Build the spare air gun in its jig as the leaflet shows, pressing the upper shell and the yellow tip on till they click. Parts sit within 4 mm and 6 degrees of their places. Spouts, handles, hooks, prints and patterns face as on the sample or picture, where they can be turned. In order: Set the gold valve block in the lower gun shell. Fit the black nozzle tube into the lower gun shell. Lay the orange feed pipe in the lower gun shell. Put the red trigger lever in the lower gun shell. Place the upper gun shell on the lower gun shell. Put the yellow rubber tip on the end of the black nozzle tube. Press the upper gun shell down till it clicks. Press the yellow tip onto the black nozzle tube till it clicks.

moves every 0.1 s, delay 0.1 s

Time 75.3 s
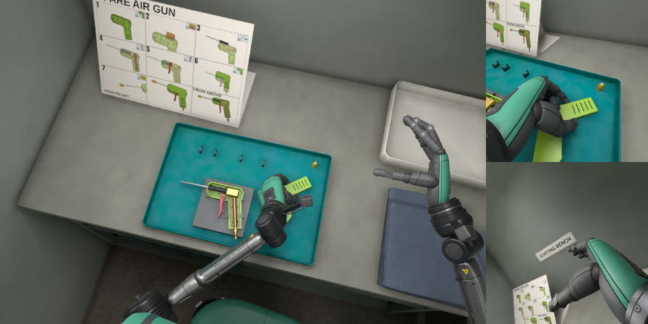C568 R574680329418512556549462579096t515488623i521606624m504606625r487607622l472604602e617710204 L531766336552582525544500410018t515477624i515432625m506457573r490460565l479461559e447737252

Lt501486497i502513497m500500497r500500497l501500497
Lm500500497r500500497l501499497
Lm500500497
Lm500500497r500500497l500500498
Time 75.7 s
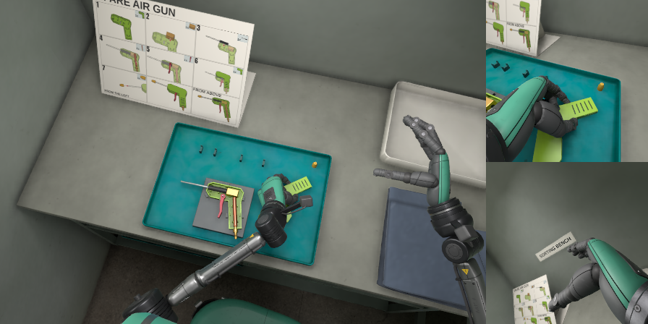C568 R574680329418512556549462578096t515488623i521606624m504606625r487607622l472604602e617710204 L531766336552582525544500410017t515477624i516432626m506457569r490460561l479460556e447737252

Lm500500497r500499497l500500498
L500496500
L500490500m500500497r500499498l500499498
L499485500500502500500
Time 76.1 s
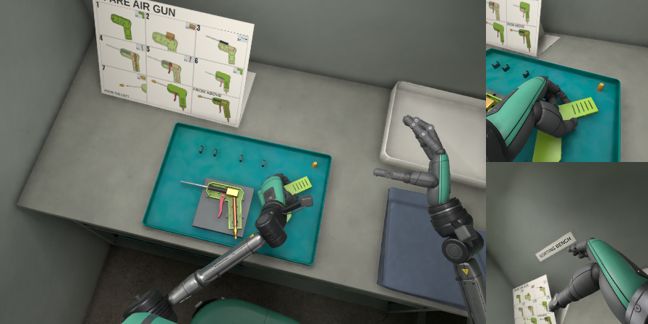C568 R574680329418512556549462579096t515488623i521606624m504606625r487607622l472604602e617710204 L531764336552582525544500410017t515477624i516432626m506457566r490459558l479460553e447737252

L498484500500507500500
L497484500500513501500m500499498r500499499l500499498
L495486500500517500500
L493487499500519500500t501485497i501515496
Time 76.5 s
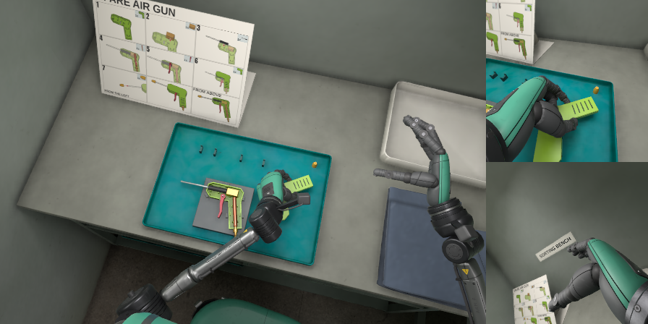C568 R574680329418512556549462578096t515488623i521606624m504606625r487607622l472604602e617710204 L530758336555582517529500404018t515477624i516432626m506456563r490458557l478458551e442735256

L491488498500519500500m500499500r499499499
L489489498500519500500t501486497i501513497
L488492497500520500500
L487493497500520500500t501485496i502515496r500499500e468480515
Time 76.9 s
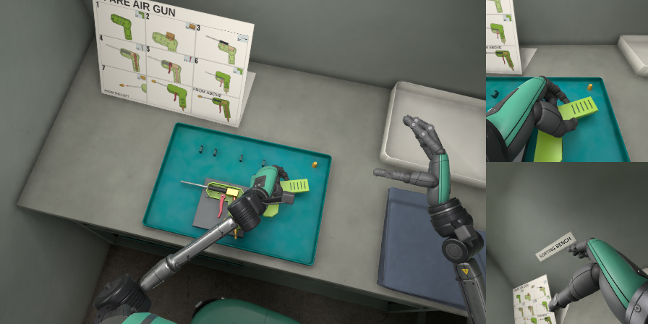C568 R574680329418512556549462579096t515488623i521606624m504606625r487607622l472604602e617710204 L526754334557582501502500400018t515477624i515432626m506455563r490458556l478458551e430730260

L486495497500519500500t502482496i503518495e469478515
L486496497499519500500t502479494i504521493e472478513
L486497496499520500500t502477493i504523492e476478512
L487498496499520499500t502474492i504526491e479478511
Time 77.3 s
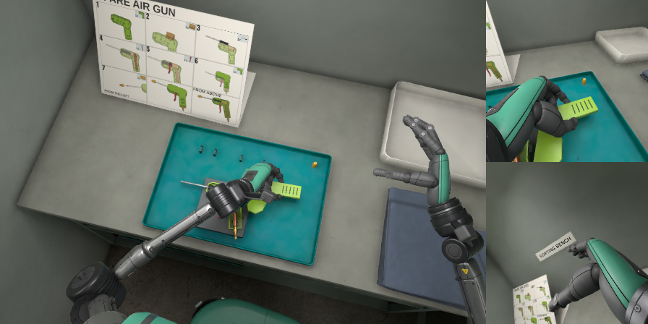C568 R574680329418512556549462578096t515488623i521606624m504606625r487607622l472604602e617710204 L520752332554582484471500404017t516476624i515433625m506455563r490457556l478458551e418721266

L486499496500519499500t503471490i504528489
L486499496500519500500
L486499496500519500500
L487500496499520500500t502475492i504525491
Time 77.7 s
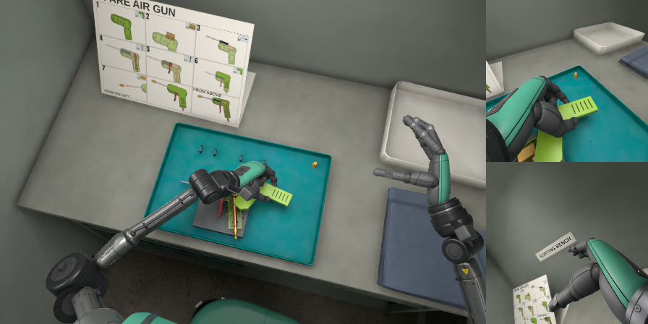C568 R574680329418512556549462578096t515488623i521606624m504606625r487607622l472604602e617710204 L515752330549582472450500414017t516476624i515433625m506455563r490457556l478458551e412714270

L487500496499520500500t501477493i504524492
L487499496500520500500t501485497i503516496m500500499r500500499
L487499496500519499500t500487497i502513497
L487499496500519499500
